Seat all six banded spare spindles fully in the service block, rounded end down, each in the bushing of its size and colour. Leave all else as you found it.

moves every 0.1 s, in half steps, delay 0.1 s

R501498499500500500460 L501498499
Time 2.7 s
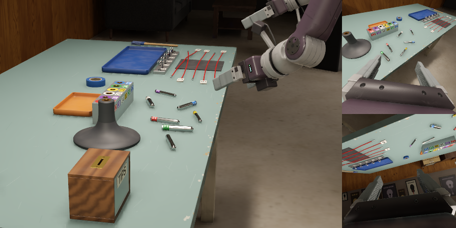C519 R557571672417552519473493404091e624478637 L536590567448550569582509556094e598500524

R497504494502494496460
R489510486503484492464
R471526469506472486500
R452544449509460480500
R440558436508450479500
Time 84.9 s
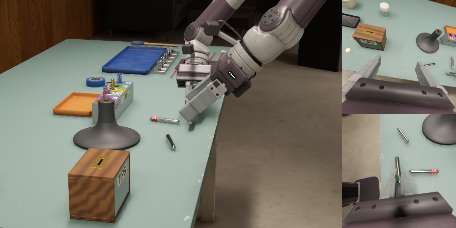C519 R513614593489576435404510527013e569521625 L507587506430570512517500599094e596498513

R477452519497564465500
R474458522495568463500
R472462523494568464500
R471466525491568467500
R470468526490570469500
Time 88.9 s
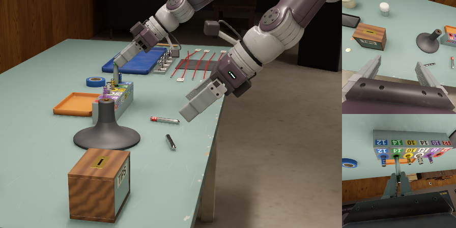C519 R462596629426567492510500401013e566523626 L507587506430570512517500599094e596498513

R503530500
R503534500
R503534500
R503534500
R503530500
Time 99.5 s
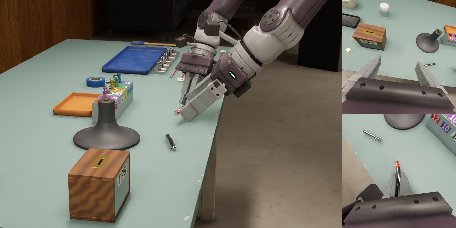C519 R512615599476585454414504551011e571512622 L507587506430570512517500599094e596498513

R526520513480434511500
R520524509483448511500
R513522505488464508500
R507514502493482504500
hold
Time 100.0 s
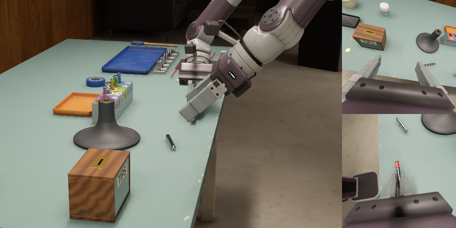C519 R516620601493577437401501512011e566524630 L506587506430570512517500599094e596498513

hold
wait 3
R501498499
hold
R501498499
hold
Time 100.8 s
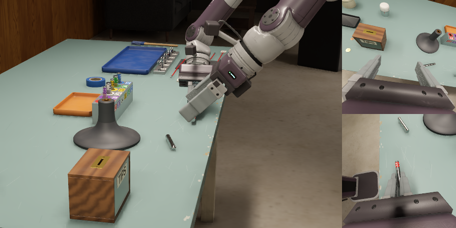C519 R516620600493577436401501512011e566524630 L507587506430570512517500599094e596498513

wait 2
R503502500
R504508502500498503500
R504510502
R501508501
R501504501
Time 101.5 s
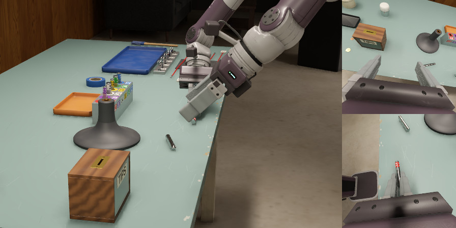C519 R516622600493577436401500511011e566526630 L507587506430570512517500599094e596498513

R501504501
R503498500
hold
hold
hold
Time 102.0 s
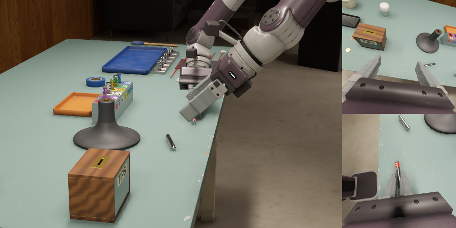C519 R516622600493577436401500511011e566526630 L507587506430570512517500599094e596499513

hold
hold
R501498501500500500516
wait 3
R501498499
hold
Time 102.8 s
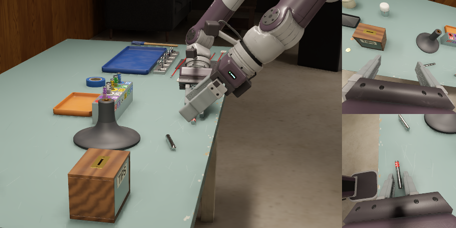C519 R516622600493577436401500511027e566526630 L507587506430570512517500599094e596498513

hold
hold
R503476500500502500500 L502500514499512501460
R503454506503506500500 L503502533499524501460
R503438530509528497500 L505508564497538503464
R508432558511550495540 L506514594497548503500
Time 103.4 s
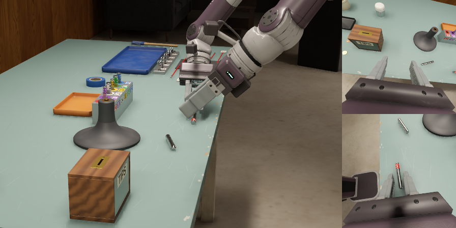C519 R516615603488579439402500519027e569517630 L507588513432570522532501595040e594499513

R513432584513566496540 L509518615497554503500
R514438599511572497540 L511522622497556503500
R515444607509574497537 L511524622499556501500
R515448609506574500500 L511526622497556500500
R515452609503574506500 L512528621496554498500
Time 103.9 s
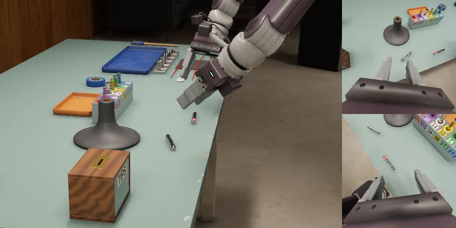C519 R519600625460583461428498569094e585496635 L509593540447570547569504572040e586504518

R517454608498572510500 L514530619497554497500
R518458604495568513500 L514530619497554497500
R517462597495564515500 L514534616497552497500
R513470584495558515500 L514538614496552496500
R512478568492550515500 L515540609495552494500
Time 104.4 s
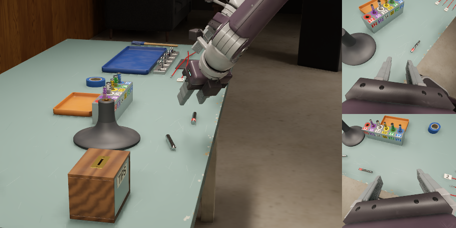C519 R523589651436576491482497598094e598489638 L512602571476574563595504532040e573513530

R509486547495538513500 L516546598493550496500
R505494526497524508500 L513550584493546496500
R503498509498512504500 L511546555494536497500
L508536531496524498500
L505520511
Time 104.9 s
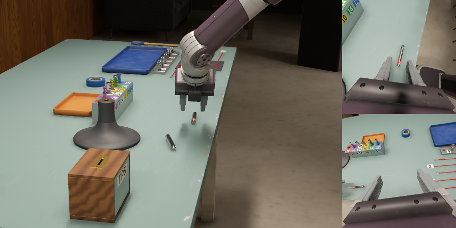C519 R524588660430571505507500600094e600489638 L515614592505579562600500492040e564527541

L503506503500502500500
L501498499
hold
hold
hold
hold
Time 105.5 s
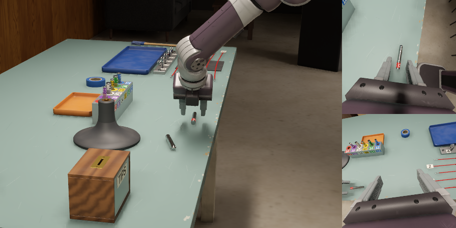C519 R524588660430571505507500600094e600489638 L515616593507579561599500489040e563528542

R502496496 L502498496
hold
hold
hold
L501498499500500500487
L501502499500502500500
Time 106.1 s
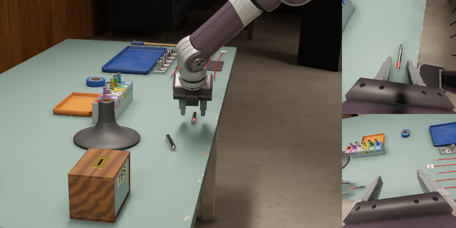C519 R524587660430571505507500600094e600489638 L515616593507579561599500490035e563528541

L501506499
L501510499501502501500
L504510499
L504510499
L503510500
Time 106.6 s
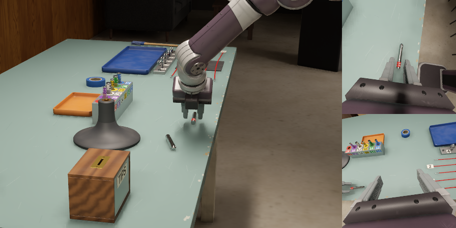C519 R524587660430571505507500600094e600489638 L515619593507579561599500488027e563530541

L503510500
L501508499
L501506499
L501506499
L503506500
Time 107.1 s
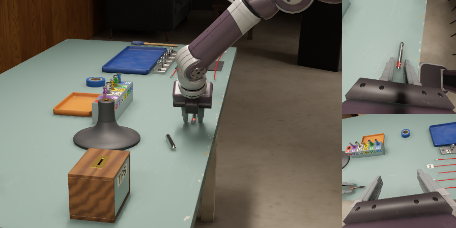C519 R524587660430571505507500600094e600489638 L515621593507579561599500488027e562532542

L503506500
L503506500
L501498499
hold
hold
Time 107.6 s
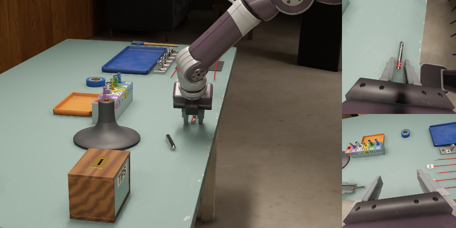C519 R524587660430571505507500600094e600489638 L515622593507579561599500488027e562533542

hold
hold
hold
L501498499500500500473
hold
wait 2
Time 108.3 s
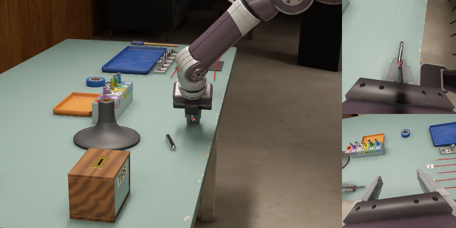C519 R524587660430571505507500600094e600489638 L515622593507579561599500488011e562533542

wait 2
L501480499503498500500
L500462500506494500500
L494450503517480500500
L487446504530466499500
L477442505540456498500
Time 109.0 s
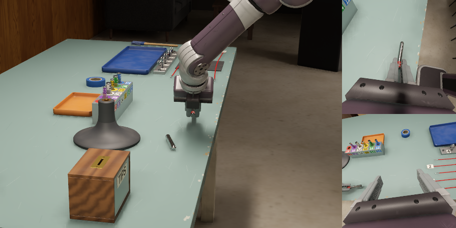C519 R524587660430571505507500600094e600489638 L514614594500573568600501499011e565527539

L470446503545450498500
L466452502547446497500
L465456500548446496500
L463458499547446494500
L462460497548444493500
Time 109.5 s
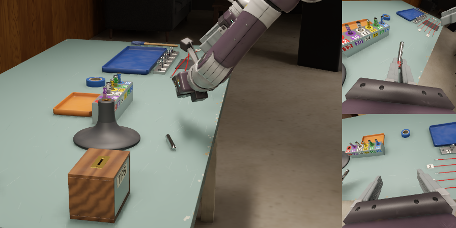C519 R524587660430571505507500600094e600489638 L505601595462539584588486546011e571526535

L460464496547444491500
L461466493548444490500
L462468492548446487500
L462470492551446484500
L462472492551448482500
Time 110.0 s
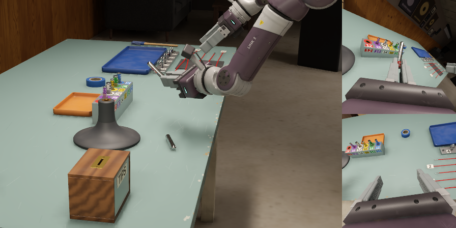C519 R524587660430571505507500600094e600489638 L494592593426513566553451569011e575530541

L463474493551448482500
L463476493553448480500
L465480492556450478500
L465482489557452476500
L466484491559454475500
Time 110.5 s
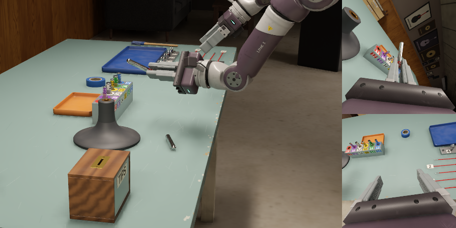C519 R524587660430571505507500600094e600489638 L484588591406506535515417554011e578532551

L466486493560456473500
L466488493562458472500
L468488495562462472500
L469492496563464474500
L469494499566466474500
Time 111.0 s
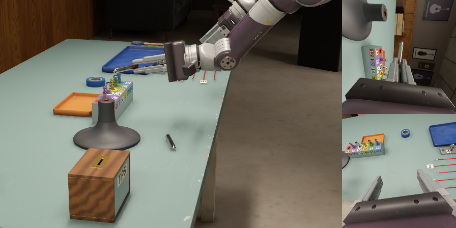C519 R524587660430571505507500600094e600489638 L474585589403523502476403495011e576530558

L469494499566468474500
L469496499569470474500
L469498499569470474500
L470500501567472475500
L472502502567474478500
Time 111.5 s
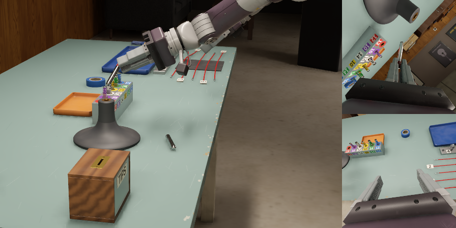C519 R524587660430571505507500600094e600489638 L465585589412548497465433434011e569527559

L472504502569476479500
L472506502567476481500
L474508502561478483500
L479512504556480486500
L483512502541486491500
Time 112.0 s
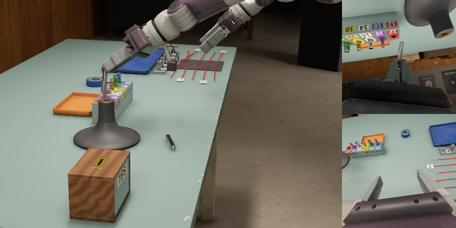C519 R524587660430571505507500600094e600489638 L457588591422561511476486404011e561529556

L490510501527492494500
L497506500514496498500
hold
hold
hold
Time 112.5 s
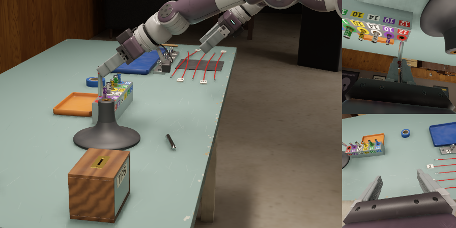C519 R524587660430571505507500600094e600489638 L456590592423562515480499402011e560531555

hold
hold
L504498496
hold
L506498497
hold
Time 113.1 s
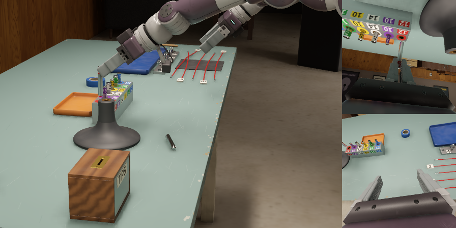C519 R524587660430571505507500600094e600489638 L456590591423562515480499402011e560531555

hold
hold
L501498499501500499500
L500502500
L501504501
L501502501501500501500
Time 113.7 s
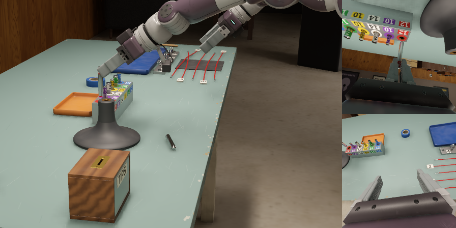C519 R524587660430571505507500600094e600489638 L456591592423562516480500402011e559532555

L501502501
L501504499
L503508497
L503514497
L503518497
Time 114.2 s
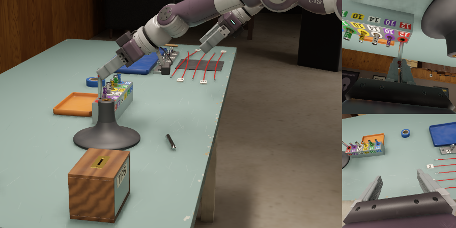C519 R524587660430571505507500600094e600489638 L455592592423562516480500402011e559534555

L503518497
L503516497
L503518497
L503516497
L503512497
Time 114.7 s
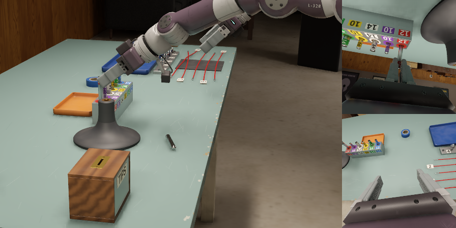C519 R524587660430571505507500600094e600489638 L455598592423562516480500402011e559538555

L503506497
L503508497
L503508497
L503508497
L503504497
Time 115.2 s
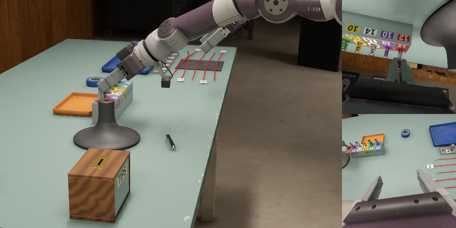C519 R524587660430571505507500600094e600489638 L455600592423562516480500402011e558539555

L503506497
hold
hold
L503502497
L503504497
L503506497
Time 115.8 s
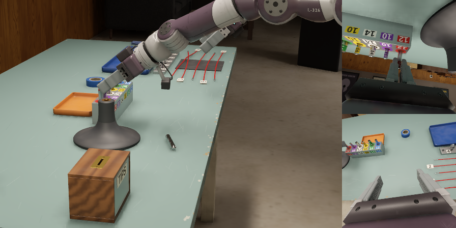C519 R524587660430571505507500600094e600489638 L455601592423562516480500402011e558540555

L504504499
L504502499
L504502499
L503502497
L503502497
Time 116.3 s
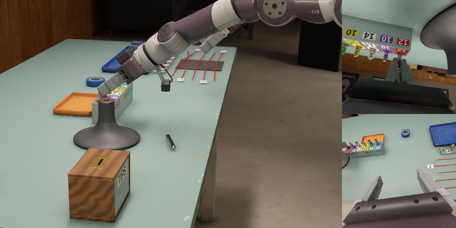C519 R524587660430571505507500600094e600489638 L455603592423562516480500402011e558541555

L503502497
L503502497
L503502497
L503502497
L504504499
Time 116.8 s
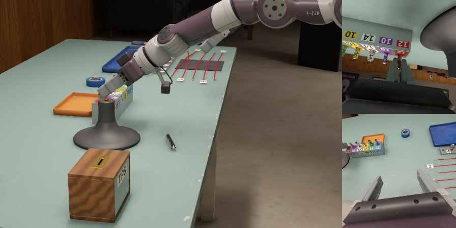C519 R524587660430571505507500600094e600489638 L455604592423562516480500402011e558542555

L504504499
L503504497
L503502497
hold
L503500497
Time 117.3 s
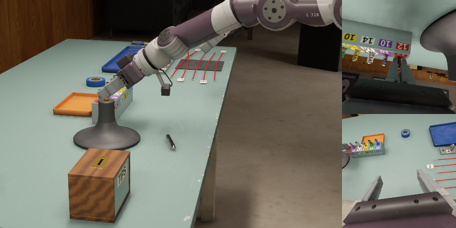C519 R524587660430571505507500600094e600489638 L455605592423562516480500402011e558543556

hold
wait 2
L504500499
L504506499
L503508497
L503512497
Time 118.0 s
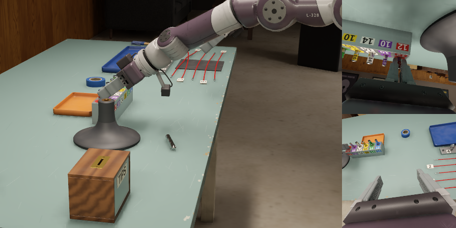C519 R524587660430571505507500600094e600489638 L455605592423561516480500402011e558544556

hold
L503514497
hold
hold
L501504499
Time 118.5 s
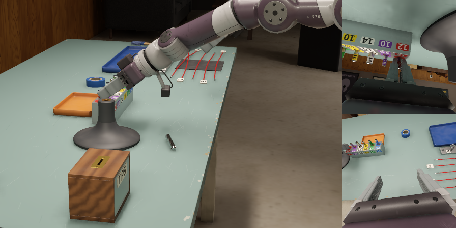C519 R524587660430571505507500600094e600489638 L455605592422561516480500402011e558545556

L503506497500500497512
hold
L506502497
hold
L506500497
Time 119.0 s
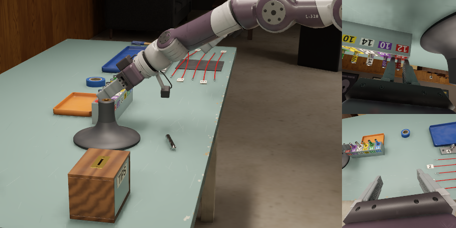C519 R524587660430571505507500600094e600489638 L456606592423562516480500402023e558544556

hold
hold
L511488495
L524474494
L543454490
L563446488500500497540
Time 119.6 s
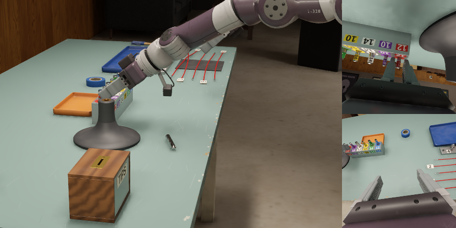C519 R524588660430571505507500600094e600489638 L460602591423562516480501402023e561537555

L581456484497500494540
L590476481497500491540
L580494482497500491531
L560504488497500491500
L534504492
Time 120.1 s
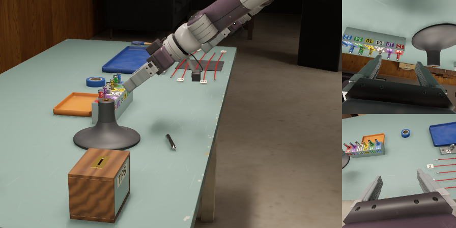C519 R524587660430571505507500600094e600489638 L479597587426566515480500402094e574522551

hold
hold
L503500497
hold
hold
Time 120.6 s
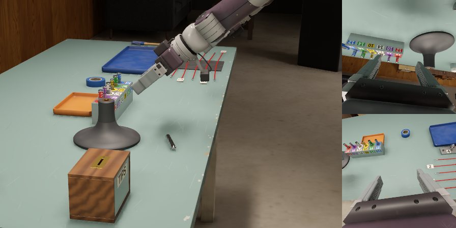C519 R524587660430571505507500600094e600489638 L480597587427567515480500402094e574522551

hold
hold
L501498499
L500496500
hold
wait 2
